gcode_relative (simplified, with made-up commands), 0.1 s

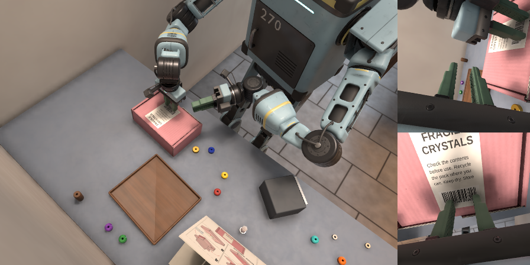R 450 -116 84, -5 0 -100, 16 -99 0, 30. L 424 -6 180, 91 -36 -21, -24 -4 -97, 22. Base. Camera 818 424 976, -37 -37 -86, -79 60 8

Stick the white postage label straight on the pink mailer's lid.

T1 G91 G1 X1.8 Y0.8 Z14.1
